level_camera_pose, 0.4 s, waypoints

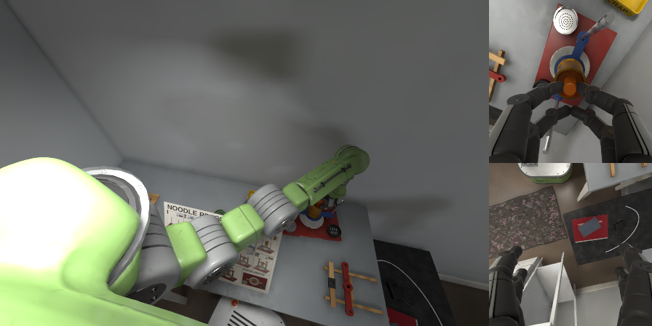R 575 605 -186, 0 100 0, 46 0 89, 126, tips 18 -74 147, 18 74 147, -18 74 147, -18 -74 147. L 321 683 373, 0 100 0, -25 0 97, 13, tips 18 14 146, 18 -16 146, -18 -6 143, -18 7 143. Base. Head 28 50. Camera 867, 0 77 64, 100 0 0
R644651204500600500546500589126t500500500i500500500m500500500r500500500 L580671343500600500475500597013t500500500i500500500m500500500r500500500 B500500500 E500500

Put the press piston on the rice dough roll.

R644651204500600499546500589126 L580666343500600500475500597019t500503500i500497500m500496500r500502500 E499500
